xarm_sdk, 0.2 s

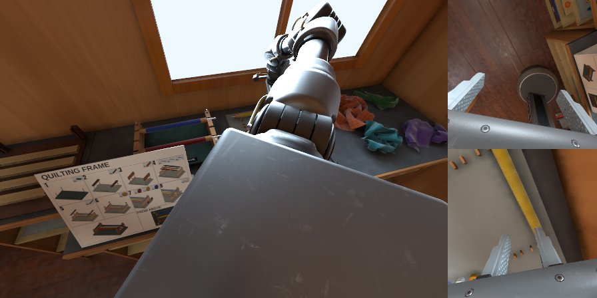R 201 -860 118, 2 -13 -99, 45 -88 12, 37. L 538 333 417, 0 0 -100, 0 -100 0, 110. Base. Head -64 53. Camera 83 -67 698, 26 -55 -80, -90 -44 0
right.set_servo_cartesian([201.0, -859.8, 118.0, 172.9, 2.3, 26.9])
right.set_gripper_position(285)
left.set_servo_cartesian([538.5, 332.6, 416.8, 180.0, 0.0, 0.0])
left.set_gripper_position(850)
base.move(0.0, 0.0, 0.0)
head.move(-64.2, 52.7)

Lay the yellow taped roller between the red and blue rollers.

right.set_servo_cartesian([201.3, -851.4, 109.8, 174.4, 1.7, 26.9])
left.set_servo_cartesian([538.7, 332.4, 417.3, 180.0, 0.0, 0.0])
